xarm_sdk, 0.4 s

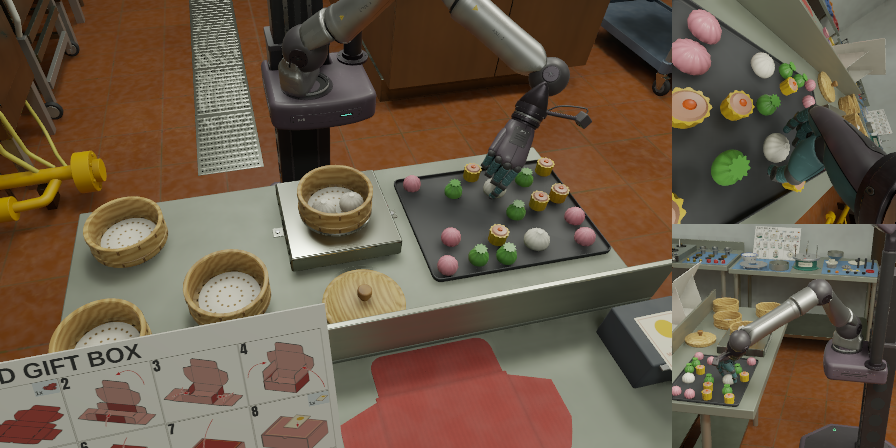R 517 343 32, -14 -21 -97, 82 -57 0, 39, tips 15 10 124, 15 84 125, 6 43 74, -10 40 66, -21 39 59. Base. Camera 1258 -171 775, -68 14 -72, 21 98 0
arm.set_servo_cartesian([516.9, 342.8, 31.7, 179.9, 14.4, 55.3])
arm.set_gripper_position(344)
arm.move_thumb(14.7, 9.8, 124.2)
arm.move_index(14.5, 84.0, 125.4)
arm.move_middle(6.2, 43.4, 74.0)
arm.move_ring(-10.0, 39.7, 65.8)
arm.move_little(-21.1, 39.0, 59.4)
base.move(0.0, 0.0, 0.0)

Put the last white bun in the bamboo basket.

arm.set_servo_cartesian([516.9, 342.9, 26.3, 179.9, 14.2, 55.3])
arm.set_gripper_position(305)
arm.move_thumb(14.7, 15.8, 124.2)
arm.move_index(14.5, 78.1, 125.4)
arm.move_middle(6.2, 43.4, 74.1)
arm.move_ring(-10.0, 39.8, 65.8)
arm.move_little(-21.7, 39.7, 58.7)
base.move(0.2, 0.0, 0.0)
